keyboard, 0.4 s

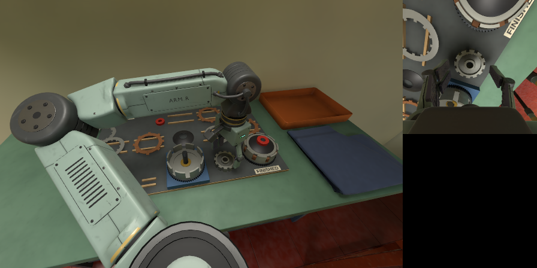R 82 399 301, 0 100 0, 54 0 -84, 83. Base. Camera 1313, 0 71 70, 100 0 0

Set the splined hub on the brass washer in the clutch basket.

> f9
